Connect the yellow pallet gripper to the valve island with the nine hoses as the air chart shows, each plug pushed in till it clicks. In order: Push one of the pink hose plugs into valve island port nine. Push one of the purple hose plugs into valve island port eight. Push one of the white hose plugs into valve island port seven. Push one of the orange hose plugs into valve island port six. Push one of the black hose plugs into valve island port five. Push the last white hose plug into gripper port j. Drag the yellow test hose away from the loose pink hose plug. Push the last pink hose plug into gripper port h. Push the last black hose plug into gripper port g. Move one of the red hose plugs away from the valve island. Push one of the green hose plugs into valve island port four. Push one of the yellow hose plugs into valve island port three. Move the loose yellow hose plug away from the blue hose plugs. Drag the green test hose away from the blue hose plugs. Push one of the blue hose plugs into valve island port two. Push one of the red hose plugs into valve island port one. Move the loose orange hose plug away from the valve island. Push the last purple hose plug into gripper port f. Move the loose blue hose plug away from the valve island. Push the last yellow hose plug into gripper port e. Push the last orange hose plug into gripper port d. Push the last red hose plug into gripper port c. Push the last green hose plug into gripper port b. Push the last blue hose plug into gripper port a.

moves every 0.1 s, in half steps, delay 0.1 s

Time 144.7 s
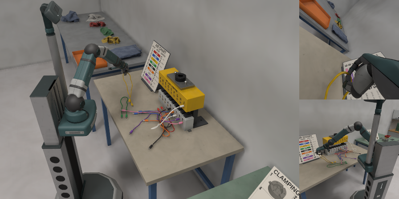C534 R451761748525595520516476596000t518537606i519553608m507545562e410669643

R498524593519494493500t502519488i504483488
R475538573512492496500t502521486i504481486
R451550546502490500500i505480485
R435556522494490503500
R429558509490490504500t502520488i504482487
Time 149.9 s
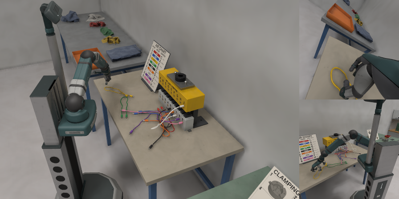C534 R406789749496599488517512598018t517523607i517569608m507544575e396683656

R564502401465582536500t500501500
R565502399464584532500t500501499i500497499m500500499
R565502397466586528500t500502500i500500499
R565502395465586524500i500501500
R563502395463588520500
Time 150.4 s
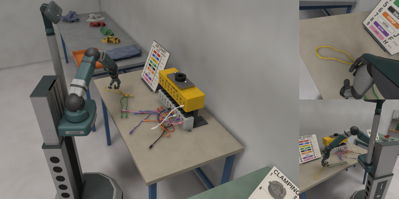C534 R422789720451585481572552546016t517525606i517568607m507544574e407674648

R561502395462588518500m500500501
R559502396462588514500
R555502396461588510500
R553500397458588506500
R549500399456586505500
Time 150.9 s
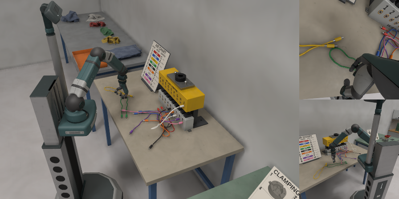C534 R435789696434576500572563472015t517526606i517569608m507544575e416672642

R547500402456584503500
R544500406456582501500
R538500417457572499500
R530500431461558498500
R521500452469542499500
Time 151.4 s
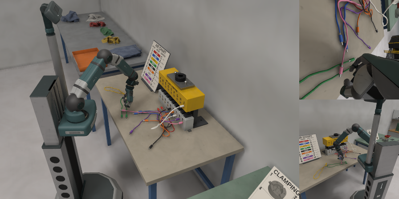C534 R448789671441579518528540413015t517526606i517569608m507544575e428673636

R513500468478530499500
R505500483488516500500
hold
hold
hold
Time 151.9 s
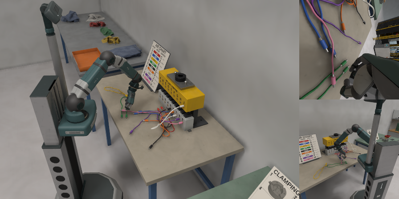C534 R451789665445581518510528404015t517526606i517569608m507544575e432675634

hold
hold
R493514507492502501500i500499500
R484530513480506503500
R474546518470510505500
R473552520466510503500
